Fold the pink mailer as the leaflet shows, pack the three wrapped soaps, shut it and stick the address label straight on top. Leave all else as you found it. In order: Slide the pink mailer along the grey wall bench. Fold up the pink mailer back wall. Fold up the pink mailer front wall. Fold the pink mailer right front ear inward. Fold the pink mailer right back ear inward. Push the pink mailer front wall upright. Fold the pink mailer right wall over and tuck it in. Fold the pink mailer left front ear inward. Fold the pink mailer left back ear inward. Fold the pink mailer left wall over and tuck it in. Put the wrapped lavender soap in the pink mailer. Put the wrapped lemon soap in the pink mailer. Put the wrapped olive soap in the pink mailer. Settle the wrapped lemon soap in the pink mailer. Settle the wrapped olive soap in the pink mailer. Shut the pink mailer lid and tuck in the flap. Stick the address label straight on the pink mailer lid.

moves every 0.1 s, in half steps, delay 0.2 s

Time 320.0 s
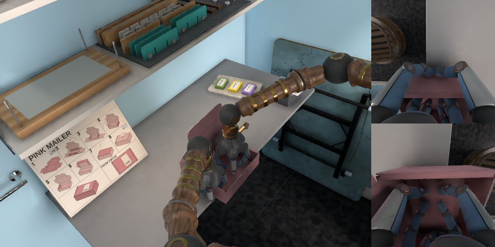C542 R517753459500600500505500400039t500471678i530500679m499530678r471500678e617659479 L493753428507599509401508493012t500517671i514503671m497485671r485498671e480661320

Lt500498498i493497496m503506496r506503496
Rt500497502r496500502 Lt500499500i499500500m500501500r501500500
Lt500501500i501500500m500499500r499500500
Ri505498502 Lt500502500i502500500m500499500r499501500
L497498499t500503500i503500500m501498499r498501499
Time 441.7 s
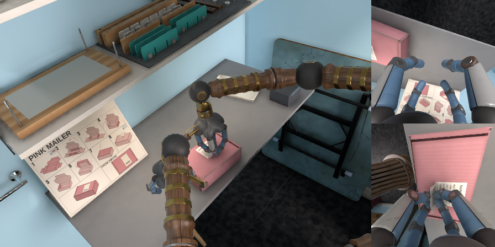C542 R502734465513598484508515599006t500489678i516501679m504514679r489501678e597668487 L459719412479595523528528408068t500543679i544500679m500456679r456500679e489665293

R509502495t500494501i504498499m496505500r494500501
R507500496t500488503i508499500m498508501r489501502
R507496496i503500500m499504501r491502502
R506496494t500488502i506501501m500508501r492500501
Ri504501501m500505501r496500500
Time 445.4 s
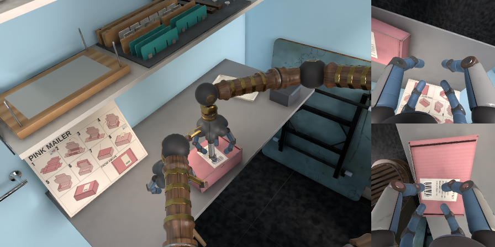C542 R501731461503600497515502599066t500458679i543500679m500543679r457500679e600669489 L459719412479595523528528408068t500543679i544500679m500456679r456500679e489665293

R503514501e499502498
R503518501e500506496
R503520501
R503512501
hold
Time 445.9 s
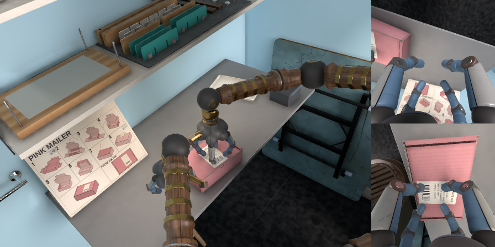C542 R500735461501600500515500599066t500458679i543500679m500543679r457500679e601670489 L459719412479595523528528408068t500543679i544500679m500456679r456500679e489665293

R504494500
R501484502i501501501m501500500
R493484513
R485490522
R483496528
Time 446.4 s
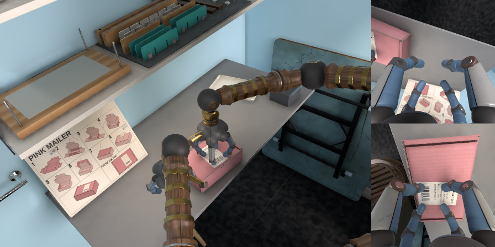C542 R500734462501600500514500599066t500458679i543500679m500543679r457500679e600669489 L459719412479595523528528408068t500543679i544500679m500456679r456500679e489665293

R484500525
R491510517501500502500
R498518505
R504514500i500500499
R507506501
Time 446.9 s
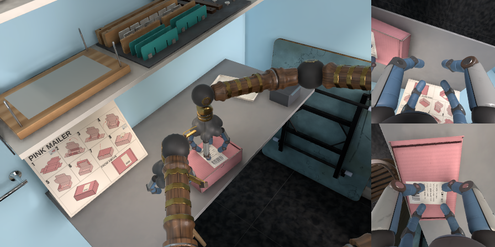C542 R495735467501600500515500599065t500458679i543500679m500543679r457500679e598669488 L459719412479595523528528408068t500543679i544500679m500456679r456500679e489665293

R505496502e495492498
R507480501e494484501
R521456500500500500500e507482512
R541442500503500501500t500497500i502500501m499503500r497500500e524484526
R560446510505500504500t500491500i508500501m499509500r492500500e542490538
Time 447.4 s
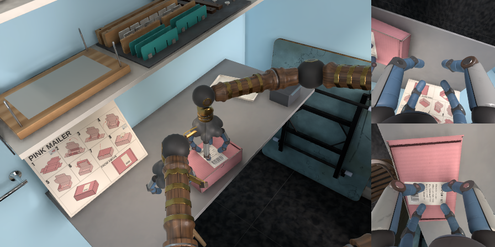C542 R496733467500600500514500599065t500457679i543500678m501543679r457500679e600666490 L459719412479595523528528408068t500543679i544500679m500456679r456500679e489665293

R575456522506500506500t500488500i511500500m500512500r489500500e558496546
R580462528507500505500m500509500r491500500
R581468530507500505500
R581468530506500503500
R582468532506500503500e570488539
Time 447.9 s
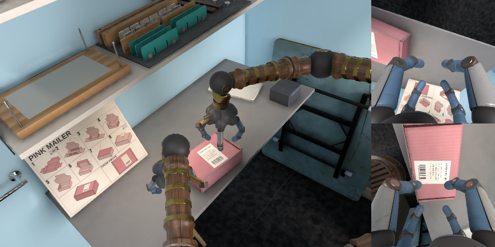C542 R513720472495600507515494599089t500445679i554500679m500554679r446500679e617666502 L459719412479595523528528408068t500543679i544500679m500456679r456500679e489665293

R582466532507500505500e574456546
R584466531507500505500e574454541
R584468531509502504500e576472533
R576470529506502503500
R548482516503500501500
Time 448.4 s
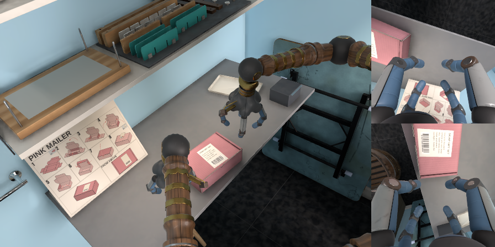C542 R535712480489598514515488598090t500445679i555500679m500555679r445500679e639659513 L459719412479595523528528408068t500543679i544500679m500456679r456500679e489665293

R519494505
hold
hold
R502498499
hold
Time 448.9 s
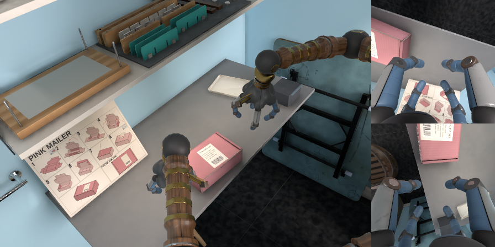C542 R543709484488598516515486598090t500445679i555500679m500555679r445500679e645658515 L459719412479595523528528408068t500543679i544500679m500456679r456500679e489665293

hold
hold
hold
hold
hold
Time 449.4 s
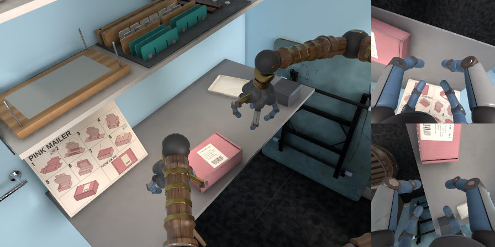C542 R543708484488598516515486598090t500445679i555500679m500555679r445500679e645658515 L459719412479595523528528408068t500543679i544500679m500456679r456500679e489665293

hold
hold
hold
hold
hold
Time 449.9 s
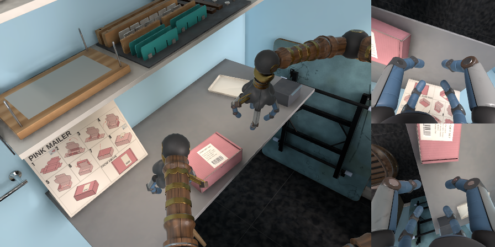C542 R543708484488598516515486598090t500445679i555500679m500555679r445500679e645658515 L459719412479595523528528408068t500543679i544500679m500456679r456500679e489665293

done
